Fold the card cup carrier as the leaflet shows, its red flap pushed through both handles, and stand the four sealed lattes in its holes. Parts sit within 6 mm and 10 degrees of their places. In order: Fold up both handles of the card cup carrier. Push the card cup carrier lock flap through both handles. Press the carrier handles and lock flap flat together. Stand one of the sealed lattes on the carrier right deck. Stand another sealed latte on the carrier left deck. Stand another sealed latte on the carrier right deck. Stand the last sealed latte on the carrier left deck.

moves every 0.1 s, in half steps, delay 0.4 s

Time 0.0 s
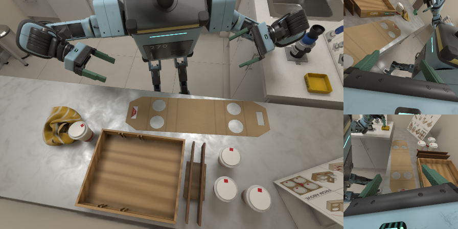C563 R439611350587546485497474404110e345618412 L562623377412546488466457584110e629653434

hold
L504508486505498496500
L512518467510492490500
L522532447516486482500
L531544430521480476500e515446480
L540554418526476472500e508458461
L548562406529468469500e497472441
L555568398531462468488e486492427
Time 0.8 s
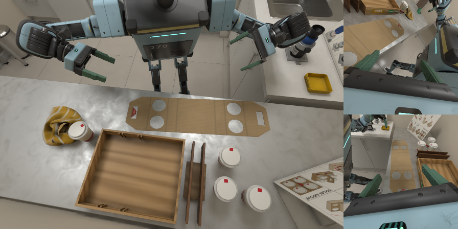C563 R439611350587546485497474404110e345618412 L565627371417554487458454578110e631647433

L555570396530460467500
L550570392528458468476
L540568389525460467500
L530566390520464467486
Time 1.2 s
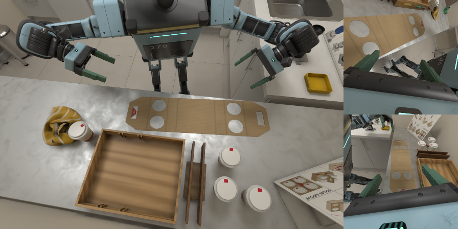C563 R439611350587546485497474404110e345618412 L573638354431571485436451559110e632641426

L523562390514468463500
L522558399512472460500e454476419
L526548416509478460500e458470431
L529534434504486463500
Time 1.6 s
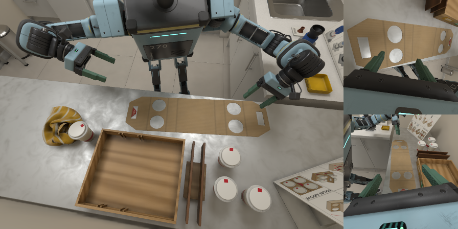C563 R439611350587546485497474404110e345618412 L584653331454588485413459527077e626642407

L522520460503492475500
L514510479500494484500
hold
hold
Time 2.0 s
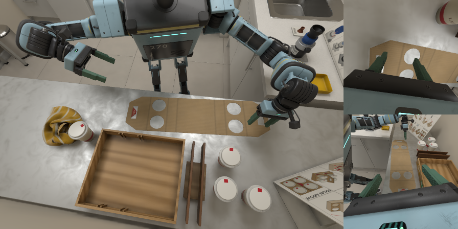C563 R439611350587546485497474404110e345618412 L589664311483598487402484508070e616639390

hold
hold
B499501500
B496504498
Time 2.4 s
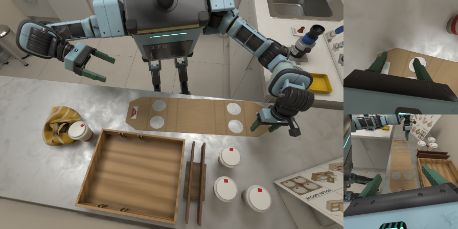C563 R439611350587546485497474404110e345618412 L592666307493599488400494504070e612637385

B490509494
B482516491
B476522488
B471526486
B467530483
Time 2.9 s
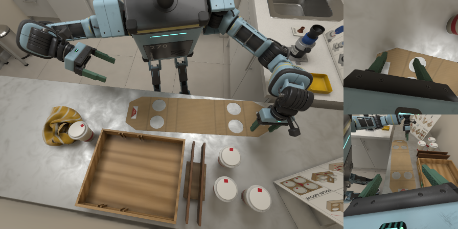C563 R439611351587546485497474403110e346618413 L592667307493599488400494504070e612637386

B464533481
B462535480
B461536480
B461535480
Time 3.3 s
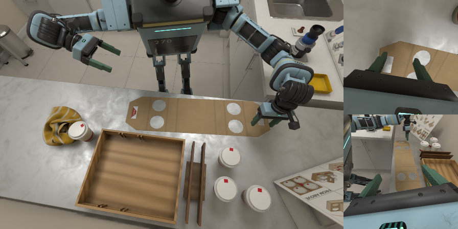C563 R445611366587546481493474404110e355618434 L595667316493599488401494508070e620637394

B463534481
B466532483
B469528484
B473524486
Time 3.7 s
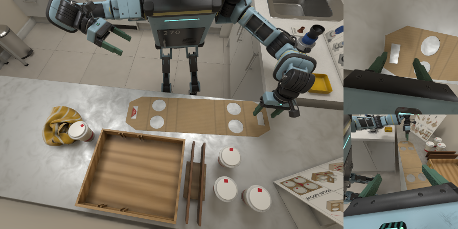C563 R453611387585546476487474404110e368618461 L601666328492599488401494514070e630637405

B479519489
B486513493
B492507496
hold
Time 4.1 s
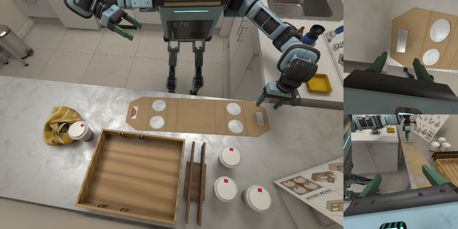C563 R461611403584546472483474405110e377618477 L606666337491599489402494519070e637637411

hold
L499500498
hold
hold
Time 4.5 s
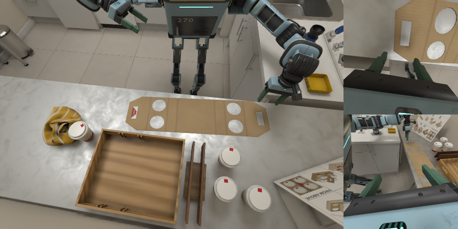C563 R466611411583546470480474406110e383618488 L608666342491599489403494522070e641637415

hold
hold
R493512485509504498500
R484528467520508497500
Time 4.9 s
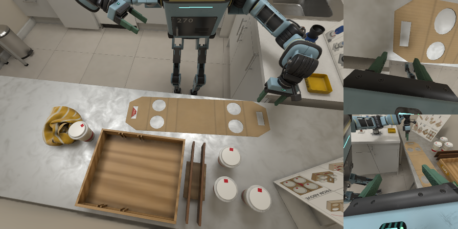C563 R465611411583546470480474406110e383618488 L608667342491599489403494522070e641637415

R479548440536514497500
R479564418548522500494
R481572408553528506500
R481574405554532514486
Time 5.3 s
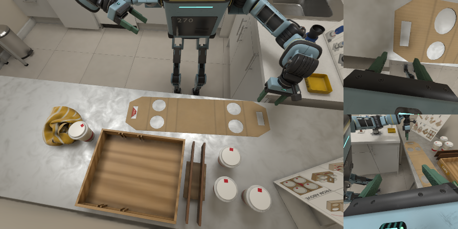C563 R464613409583547470478478405110e384624483 L608666342491599489403494522070e641637415

R480574406553538519500
R477574406551542523491
R471572405547546527500
R469572405543548529491
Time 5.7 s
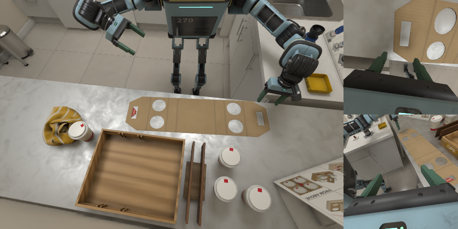C563 R460625394579556475465508407104e388634467 L608666342491599489403494522070e641637415

R467574406540552532500
R466574408536554536494
R465568413528552539500
R467562419522548538500
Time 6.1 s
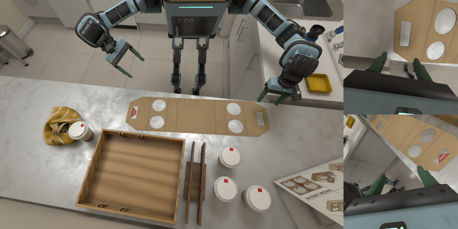C563 R454643371559578480433534434078e399636443 L608666342491599489403494522070e641637415

R473552430514540534500
R478542443509530531500
R485528461503520523500
R490516477500512513500
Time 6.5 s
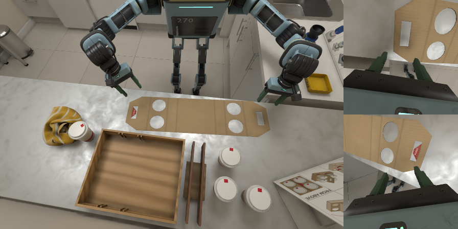C563 R448656353534593485409528468070e409633430 L608666342491599489403494522070e641637415

R495506491499506506500
R498502497
hold
hold
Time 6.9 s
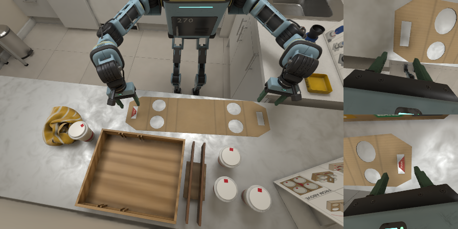C563 R444666341509599489401509492070e421630420 L608667342491599489403494521070e641637415

R500516503506498501500 L493520498506500498500
R498532504511498501500 L488538497513502497500
R498544501516498500500 L489548496516502498500
R500546500518498501500 L498546497515502496500
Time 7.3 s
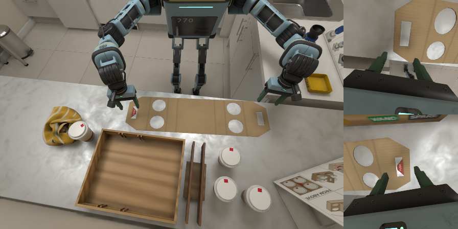C563 R443667340507599488400506495070e422630419 L608666342491599489403494522070e641637415

R501538502513500500500 L501538502512500496500
R500528500506500501500 L501528502506500498500
R498522501 L500522500
R500516500 L499516498
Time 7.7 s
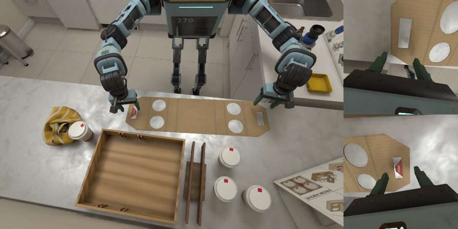C563 R443675340506600499400506494070e428631416 L606676341493600500403494522070e636639412

L499510498500500500500
hold
hold
R506506498 L493506501
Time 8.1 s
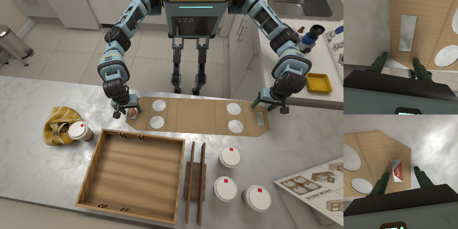C563 R443680340506600502400506494069e430632415 L606680341495600502403494522070e634640411

R512506499 L487504500
R516506498 L483504501
R520504497 L480504500
R520504497 L484504500
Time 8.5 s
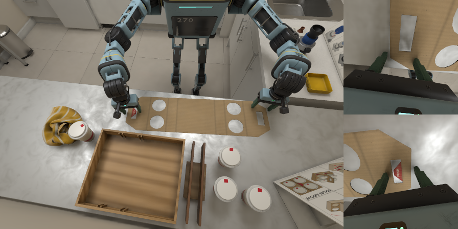C563 R443680340506600502400506494070e430632415 L606680341496600502403495522071e634640411

R516502498 L487502500
R516498498 L486498501
R516494498 L486494501
R516486498 L487486500
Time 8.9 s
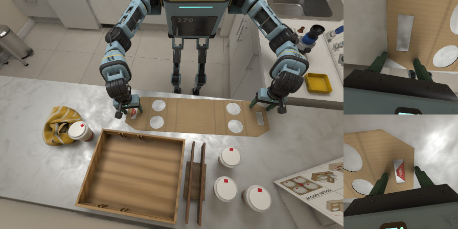C563 R445680340504600502400504495072e431633415 L604680342496600502402496521072e633640411

R517478499501498494507 L487478500
R517476499 L484476500
R517476499 L483476501
R519474498 L482474499501504504507e498480494
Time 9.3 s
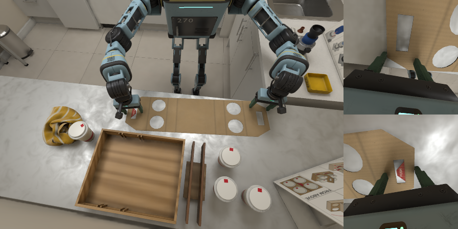C563 R445680340504600502400504495073e431632415 L604680342496600503402496521073e634640411

R522474498 L482474499e499478496
R522476498 L480476500e499480496
R522480498 L480480500e500480497
R519486498 L483486501e500486497
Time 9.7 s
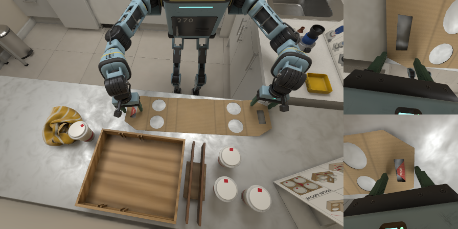C563 R446674340504600502400504496072e432629414 L604674342497600503402496521073e633637410

R517492499 L484494500e500492500
R510508500 L492508499
R502524499 L499522498
R484532500500500497500 L516530498501500504500
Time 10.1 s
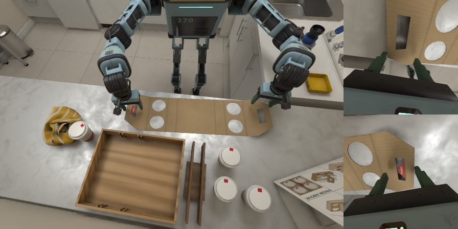C563 R447669340504600502400504496072e432627414 L602669342497600503402496521073e634632409

R478526502499500496500 L522526498499500506500
R477526503499500493500 L524526499501500507500
R477524503501500492500 L524524499502500509500
R486518501501500492500 L516518498
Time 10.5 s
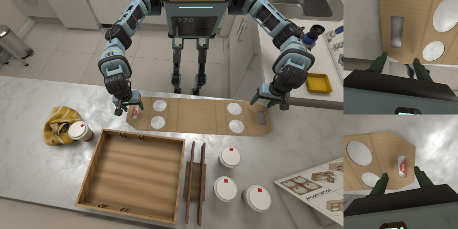C563 R447672340506600502400506494070e432628414 L602672342495600503403494522070e634633409

R493512501 L507512499501500504500
hold
hold
L500500500
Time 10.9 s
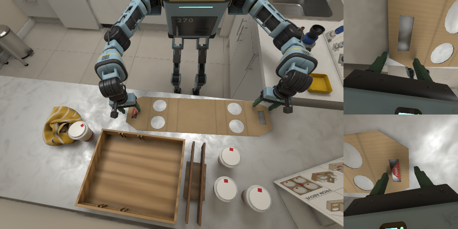C563 R442678340511599503401511495070e430631415 L607678341489599504403488522070e636635411

hold
R503500500 L500500500500498500500
R519502498498502501500 L488502501499496498500
R535502496495504504500 L480502503495496497500
R528496496492504503500 L484496502493498498500
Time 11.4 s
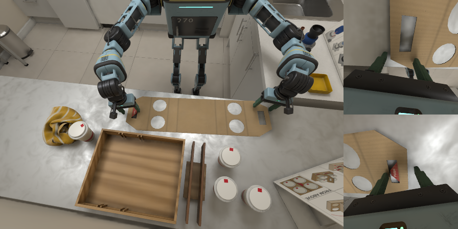C563 R442679340512599503401512495070e430632415 L608679341488599504403487522070e637636412

R512482499491502502500 L493484501493498501500
R512464499486504498500 L487464500487496503500
R515448496480506498500 L483446498481494505500
R521436494476506499500 L479434499475494504500
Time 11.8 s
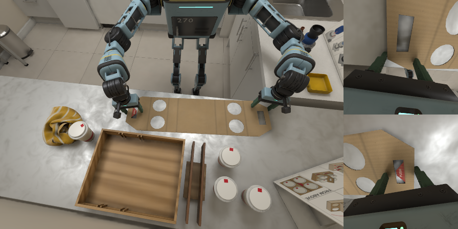C563 R446679340510599500401510496071e430633415 L605679342490599502403490520072e637637412

R525428493473508501500 L473428498472492504500
R532422492468510502500 L468422498470490503500
R539420492468510505500 L460420498467490503500
R548420490477510506500 L450420498466490502500
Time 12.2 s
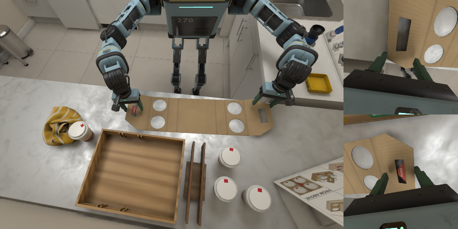C563 R448670339509599488400509499071e424632418 L604670341489599490402491517071e641635414

R557418491485508504500 L443420499464490500500
R562422492490506503500 L436426499464494500500
R568428492491502505500 L433430502464498500500
R573434493492500506500 L427436504466498499500
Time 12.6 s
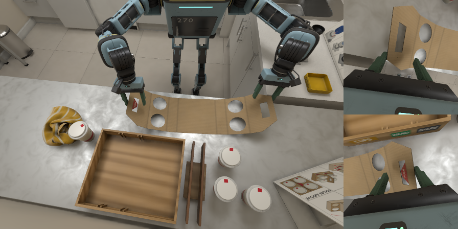C563 R456651337503593465400506506070e420627420 L595651341490592463401494510071e645631417

R578442492491500505500 L421442503466500499500
R579452491491500505500 L420454502466500499500
R578462492491500505500 L421464503469500499500
R573476493 L428478508482500499500
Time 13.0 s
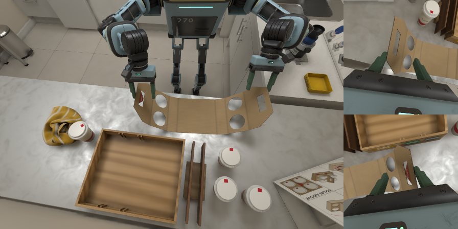C563 R471635336499591458400502508070e430618415 L581635341493579439400497508071e641628413

R566492497498500501478 L437494511494500499478
R553502499 L449504512
R540506499500500500460 L460510511500500500460
R524506499500500500472 L475510510500500500471
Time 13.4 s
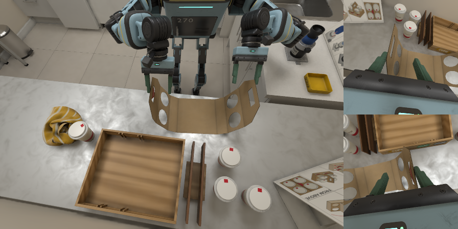C563 R487627334496588453400500508070e442613410 L564627342494564424400500508071e632627408

R513504500499500498460 L487508506500500500460
hold
hold
R500500500 L500502500501502502500
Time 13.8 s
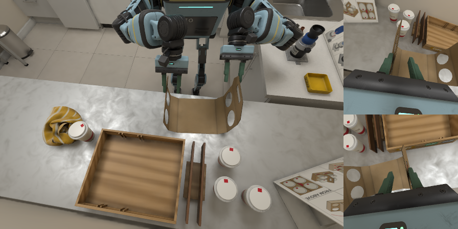C563 R497627334495588453400499508027e449612408 L555628345494564423400500508027e625627404

hold
hold
hold
R502504499500498497500 L494502499501500502500
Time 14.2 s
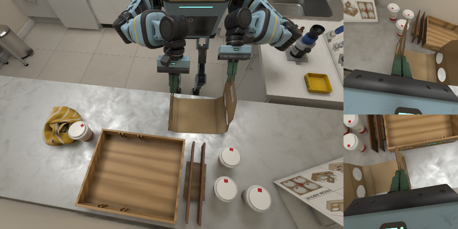C563 R497627334496588453400500508001e449612408 L555629345495564423400501508001e625627404

R507506499501496494500 L490504500501498504500
R516506498501498492500 L480506500502498509500e492500496
R526506497500500490500 L470508501501500512500
R539508498500498487500 L460512504501500512500
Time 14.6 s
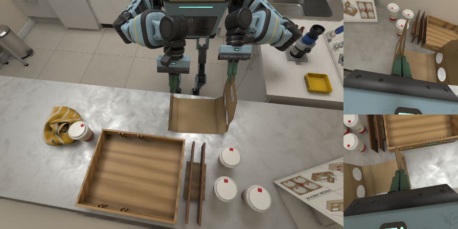C563 R497627334496588453400499508001e449612408 L555629345494564423400500508001e625627404

R549512497500498487500 L451518503503502513500
R553520496500500487500 L447526504503502513500
R555528495499500486500 L448532502503500513500
R553536496499498486500 L451540503501500512500
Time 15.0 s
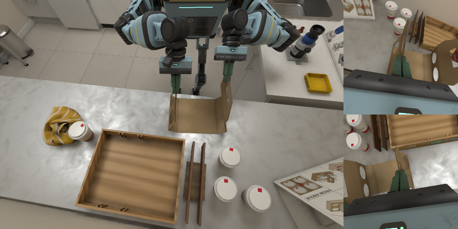C563 R501629334500588453400504507001e450613408 L550630345492564423400496506001e623627403

R548542496499498488500 L456546502501502512500
R543548497499500493500 L463548501
R538546496501500494500 L470548501
R527540499 L478540502502500503500
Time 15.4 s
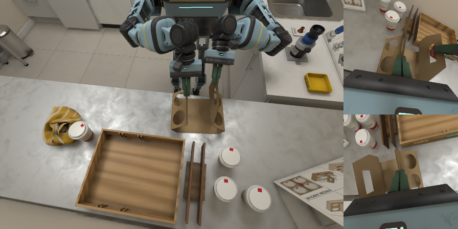C563 R513634333509587452401513507001e456617407 L537637346487563424401487506001e614632401

R514530499 L488528504502500503521
R507516499 L501510517498500501500
L512494531497500500533
L519484544494500499500
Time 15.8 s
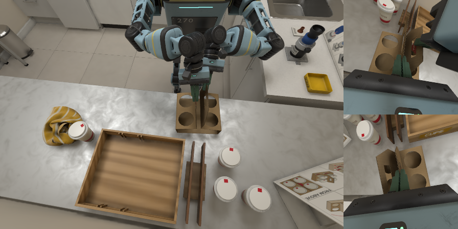C563 R521644333512587452402517507001e460622406 L531646346484563424402483506001e610638401

L516478546492500496530e521476501
R500502500 L496482534493498495500e504456492
L477488516496498495530e483456488
L476498501499500496500e477474490
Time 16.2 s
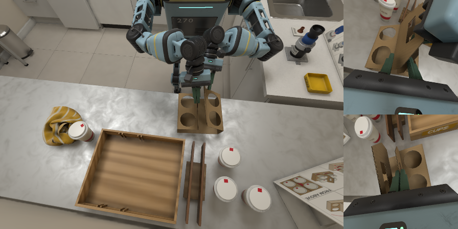C563 R522645333512587452402517507001e460623406 L532647351484562423402483506043e612640402

L486502488499500496504
L492510473502500496500
L492512461503500495478
L489512463504502492500
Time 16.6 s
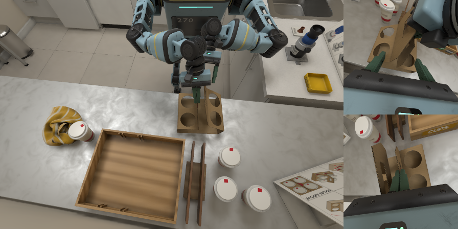C563 R522645333512587452402517507001e460623406 L530643357487558420401486507087e612633401

R500496500500500500517 L486506473504502492474
R496472501 L488504484504500492500
R493444501500500500524 L491502492504500492482
R492418499501500494500 L494502499504500492500
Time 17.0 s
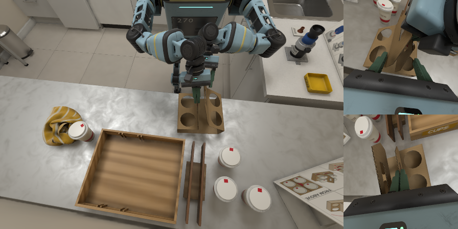C563 R522646333512587452402517507001e460623406 L528646351489560421401490506064e609632400

R493404501501500489520 L498504501503500495490
R490406500502500483500 L498508501505500496490
R484418500501498476512 L499514498506500495490
R463454501505498461500 L498522491505500496490
